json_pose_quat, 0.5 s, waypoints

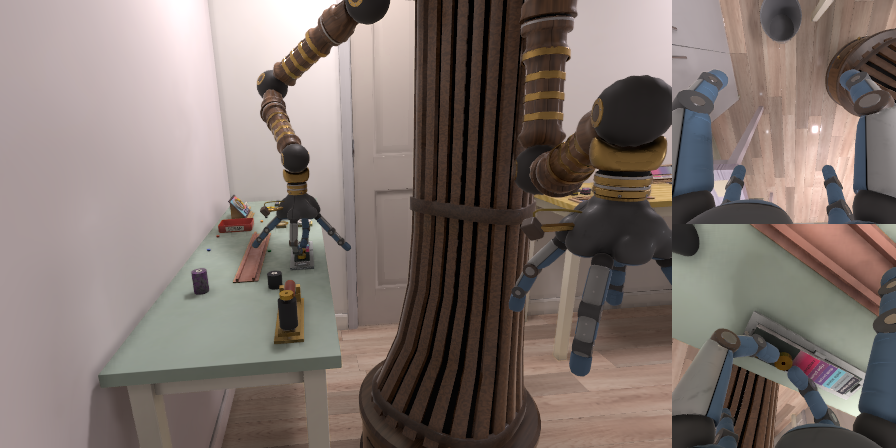R 317 -336 35, 0 0 -100, -85 -53 0, 24, tips 0 -22 163, 145 0 158, 0 22 163, -144 0 160. L 492 465 147, 0 0 -100, 0 -100 0, 195, tips 0 110 179, 110 0 179, 0 -110 179, -110 0 179. Base. Camera 1095 537 445, -71 -65 -27, -67 74 -4
{"right": {"position": [0.317, -0.336, 0.035], "rotation": [0.001, -0.875, 0.484, -0.001], "gripper": 0.024, "thumb": [0.000, -0.022, 0.163], "index": [0.145, 0.000, 0.158], "middle": [0.000, 0.022, 0.163], "ring": [-0.144, 0.000, 0.160]}, "left": {"position": [0.492, 0.465, 0.147], "rotation": [0.000, -1.000, 0.000, 0.001], "gripper": 0.195, "thumb": [0.000, 0.110, 0.179], "index": [0.110, 0.000, 0.179], "middle": [0.000, -0.110, 0.179], "ring": [-0.110, 0.000, 0.179]}, "base": [0.000, 0.000, 0.000]}

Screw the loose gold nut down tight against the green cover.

{"right": {"position": [0.316, -0.335, 0.035], "rotation": [-0.001, -0.599, 0.800, -0.001], "gripper": 0.016, "thumb": [0.000, -0.018, 0.161], "index": [0.142, 0.000, 0.161], "middle": [0.000, 0.016, 0.160], "ring": [-0.144, 0.000, 0.159]}}
